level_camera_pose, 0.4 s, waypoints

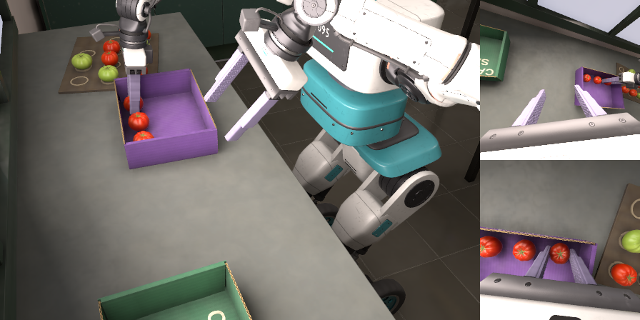R -278 647 1020, -14 99 -3, -27 0 96, 49. L -29 449 671, -55 83 12, -44 -41 80, 75. Base. Camera 673, 0 63 77, 100 0 0
R430662505486599497473500596049 L493612418445583512456459580075 B500500500

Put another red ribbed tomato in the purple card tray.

R430662505486599497473500596061
